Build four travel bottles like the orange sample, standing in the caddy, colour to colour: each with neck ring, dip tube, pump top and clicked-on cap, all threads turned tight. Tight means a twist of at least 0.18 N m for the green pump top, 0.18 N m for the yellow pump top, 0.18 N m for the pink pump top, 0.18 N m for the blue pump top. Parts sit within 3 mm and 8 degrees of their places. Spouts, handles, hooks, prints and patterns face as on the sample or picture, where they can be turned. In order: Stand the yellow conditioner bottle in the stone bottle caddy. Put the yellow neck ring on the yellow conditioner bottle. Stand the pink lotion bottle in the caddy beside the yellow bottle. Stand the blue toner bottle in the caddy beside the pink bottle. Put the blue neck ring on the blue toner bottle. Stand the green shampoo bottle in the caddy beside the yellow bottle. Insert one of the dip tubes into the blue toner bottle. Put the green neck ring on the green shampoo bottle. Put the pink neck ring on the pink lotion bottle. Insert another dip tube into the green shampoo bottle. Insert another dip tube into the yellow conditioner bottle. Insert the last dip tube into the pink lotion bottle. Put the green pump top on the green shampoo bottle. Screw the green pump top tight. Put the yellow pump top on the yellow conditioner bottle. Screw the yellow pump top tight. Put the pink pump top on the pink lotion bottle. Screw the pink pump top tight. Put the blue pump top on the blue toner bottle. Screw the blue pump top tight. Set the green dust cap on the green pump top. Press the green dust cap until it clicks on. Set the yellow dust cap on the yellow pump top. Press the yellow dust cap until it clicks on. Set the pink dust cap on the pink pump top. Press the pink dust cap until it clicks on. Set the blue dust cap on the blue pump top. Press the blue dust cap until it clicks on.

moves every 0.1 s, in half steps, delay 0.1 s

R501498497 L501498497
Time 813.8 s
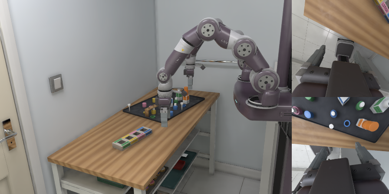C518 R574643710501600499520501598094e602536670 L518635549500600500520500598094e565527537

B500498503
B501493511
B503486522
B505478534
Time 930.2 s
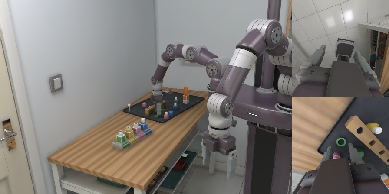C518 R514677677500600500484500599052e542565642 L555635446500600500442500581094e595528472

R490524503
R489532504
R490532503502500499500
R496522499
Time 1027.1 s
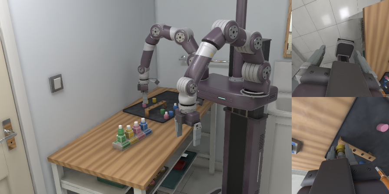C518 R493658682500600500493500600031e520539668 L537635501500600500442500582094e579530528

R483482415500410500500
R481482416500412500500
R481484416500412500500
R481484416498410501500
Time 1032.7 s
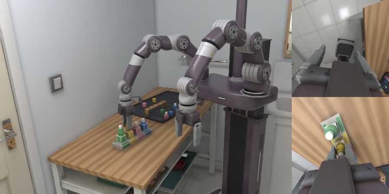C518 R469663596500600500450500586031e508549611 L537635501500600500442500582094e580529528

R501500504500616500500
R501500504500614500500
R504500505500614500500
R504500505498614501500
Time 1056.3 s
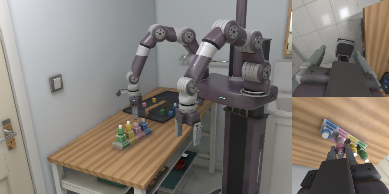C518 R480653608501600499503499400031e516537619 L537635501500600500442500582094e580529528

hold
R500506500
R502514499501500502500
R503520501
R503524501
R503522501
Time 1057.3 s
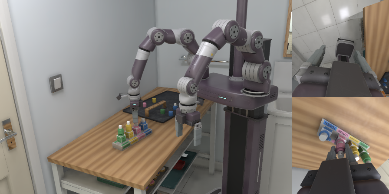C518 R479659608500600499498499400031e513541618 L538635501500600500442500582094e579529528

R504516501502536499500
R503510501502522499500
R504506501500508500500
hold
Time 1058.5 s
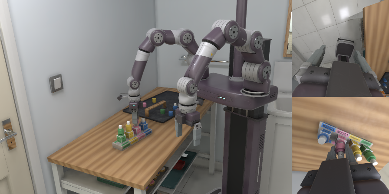C518 R480660608500600500492500400031e513542618 L537635501500600500442500582094e580529528

R502494499500484500500
R503496501500490500500
R503496501500494500500
hold
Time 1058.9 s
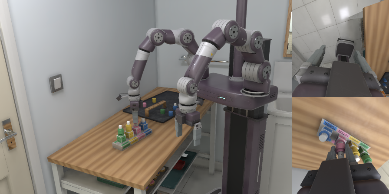C518 R480660608500600500502500400031e513541618 L537635501500600500442500582094e580529528

hold
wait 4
R502498499499500504500
R500500500499500509500
R501500502497500511500
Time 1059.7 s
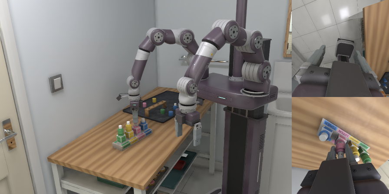C518 R479660608498600500503500400031e514541618 L537635501500600500442500582094e580529528

R501498502496500514500
R501498502497500516500
R500498500497500516500
R502498499497500511500
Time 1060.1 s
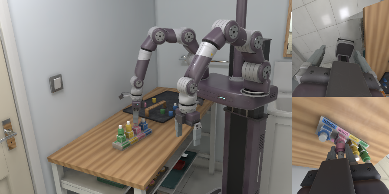C518 R479660608489599498503498400031e516540619 L537635501500600500442500582094e580529528

R502498499
hold
hold
R503500501
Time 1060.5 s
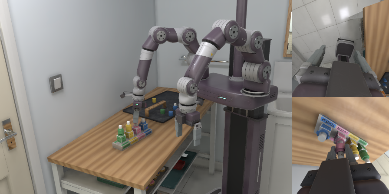C518 R479660608484599497503497400031e517539619 L537635501500600500442500582094e580529528

R503500501500504500500
R503502501500516500500
R502504499499530498500
R502504499499536498500
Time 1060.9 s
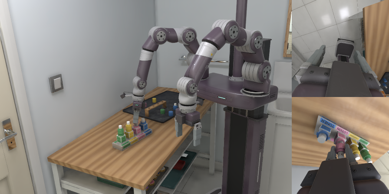C518 R479661608485599498495497400031e517540619 L537635501500600500442500582094e580529528

R503504501500534500500
R503502501500522500500
R503502501
hold
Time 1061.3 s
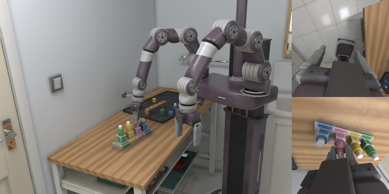C518 R479661608485599501475497403031e518541618 L537635501500600500442500582094e580529528

R503502501500500500500
hold
hold
R503504501
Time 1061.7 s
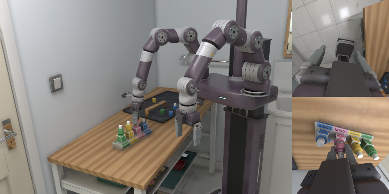C518 R479661608485599501475497403031e518541618 L537635501500600500442500582094e579530528

R503506501500500500510
R503506501500500500507
hold
hold
R502498499499494498500
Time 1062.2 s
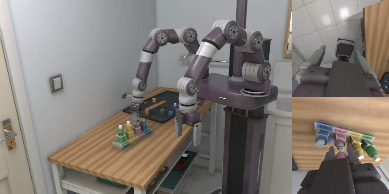C518 R479662608485599501475498403041e517542617 L537635501500600500442500582094e580530528

R504498499504466492500
R504498501506442485500
R504498501504454480500
R504498499500482481490
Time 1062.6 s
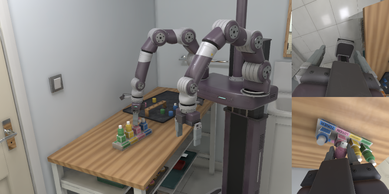C518 R479662608491600501497500400039e515542617 L537635501500600500442500582094e580529528

R504498499498496488490
R504498501499508496490
R503498501500550500490
R502498499500594500490
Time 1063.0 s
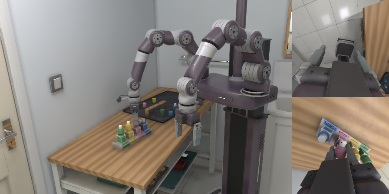C518 R480662608500600500499500400037e512543618 L537635501500600500442500582094e580529528

R502498499498616501500
R502498499498620501500
R503498501500622500500
R503500501499622498500
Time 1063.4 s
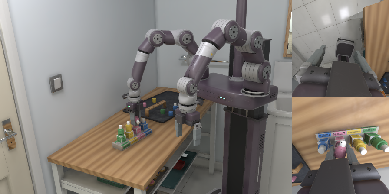C518 R480662608500600500432500426037e512543618 L537635501500600500442500582094e580529528

R502500499498620501500
R502498499498620501500
R503500501500622500500
R501500502499620498500
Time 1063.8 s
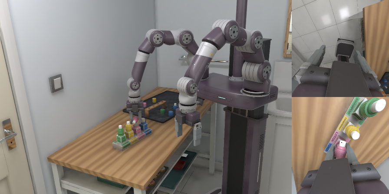C518 R480662608499600500400499507037e512543618 L537635501500600500442500582094e580529528

R503500501497620499500
R503500501498620501500
R500500500500622500500
R502500499499622498500
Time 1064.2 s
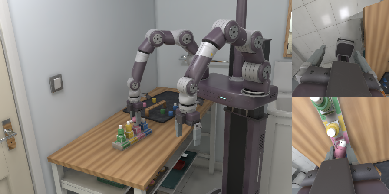C518 R480662608500600500452500588037e512543618 L537635501500600500442500582094e580529528

R503500501498620501500
R503502501498620501500
R503502503499622498500
R503502503499622498500
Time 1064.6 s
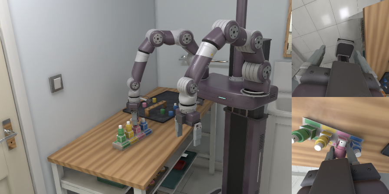C518 R480662608500600500538500592037e512543618 L537635501500600500442500582094e580529528

R503504503500620500500
R503504503498620501500
R505504503497622499500
R503502501497622499490
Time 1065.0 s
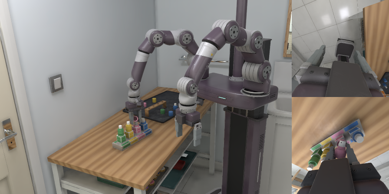C518 R480662608500600500592500539035e512543618 L537635501500600500442500582094e580530528

R503500501500620500500
R503500501500620500500
R502500499500620500500
R502500499500612500500
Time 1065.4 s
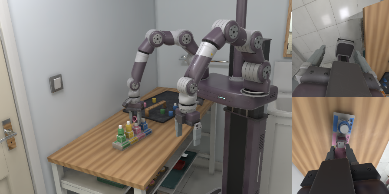C518 R480663608500600500582500443034e512543618 L537635501500600500442500582094e580529528

R504500499500572500500
hold
R503500501498504501500
hold
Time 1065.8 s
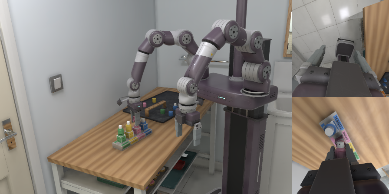C518 R480662608500600500551500414034e512543618 L537635501500600500442500582094e580529528

hold
R504500499500498500510
R504500499500498500504
R502500499500492500500
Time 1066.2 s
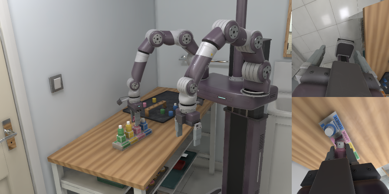C518 R480663608500600500551500414044e512543618 L537635501500600500442500582094e580530528

R501498502500450500500
R503498501503406501500
R503498501503384501500
R502498499500380500500
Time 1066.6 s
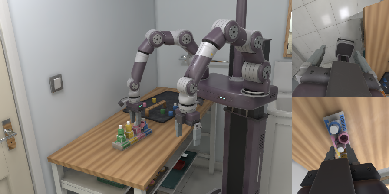C518 R480663608500600500577500437038e512543618 L537635501500600500442500582094e580529528

R502498499500378500500
R505500503502378499500
R506502504502378499500
R507504508502378499500
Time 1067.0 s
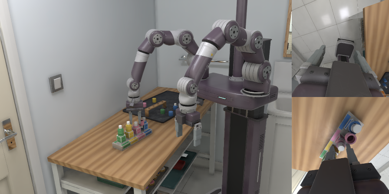C518 R479662607499600500598500520037e512543617 L537635500500600500442500582094e580529528

R508506510502380499500
R509506508502380499500
R508504506501380497500
R506502504502378499500
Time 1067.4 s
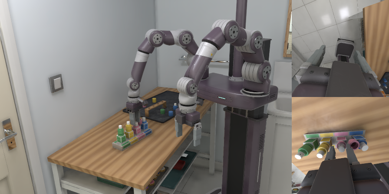C518 R479662608499600500546501589037e512543618 L537635501500600500442500582094e580529528

R503500501502378499500
R502500499502380499500
R502498499500380500500
R503498501500380500500
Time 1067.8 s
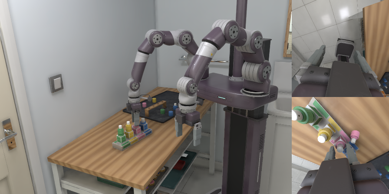C518 R480663608500600500459500591038e512543618 L537635501500600500442500582094e580529528

R503498501503378501500
R503498501503378501500
R502498499500380500500
R502498499500380500500
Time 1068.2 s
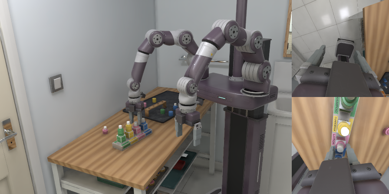C518 R480663608500600500403500525038e512543618 L537635501500600500442500582094e580529528

R503498501501380502500
R503498501501378502500
R503498501503380501500
R502498499503380501500
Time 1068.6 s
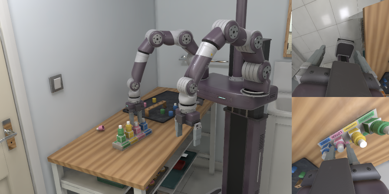C518 R480663608500600500427500432038e512543618 L537635501500600500442500582094e580529528

R502498499500380500500
R502498499500386500486
R501498502500428500500
hold
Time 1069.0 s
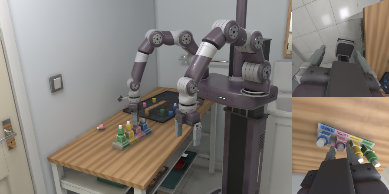C518 R480663608500600500493500400025e512543618 L537635501500600500442500582094e580529528

hold
R502498499500508500500
R502498499500550500500
R503498501500594500500
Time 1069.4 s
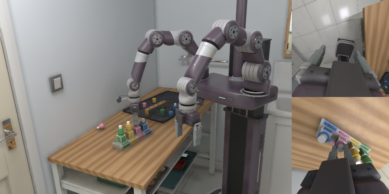C518 R480663608500600500503500400024e511543618 L537635501500600500442500582094e580529528

R503500501498616501500
R503500501498620501500
R502498499500622500500
R502498499500622500500
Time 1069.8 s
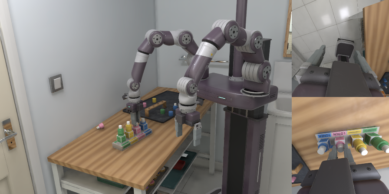C518 R480663608500600500432500426024e511543618 L537635501500600500442500582094e580529528

R502498499500620500500
R503498501497620499500
R503498501498622501500
R503500501500622500500
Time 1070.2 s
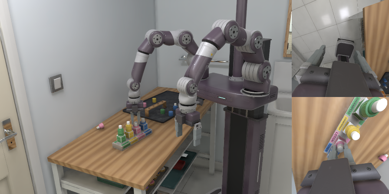C518 R480663608500600500402500518024e512543618 L537635501500600500442500582094e580529528

R502500499499620498500
R502498499497620499500
R503498501498620501500
R503498501500620500500
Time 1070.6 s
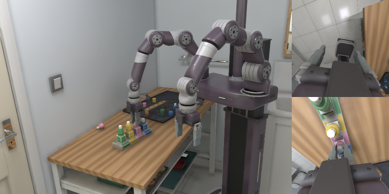C518 R480663608500600500443500582024e511544618 L537635501500600500442500582094e580529528

R502498499500622500500
R502498499498622501500
R502498499498620501500
R503498501498620501500
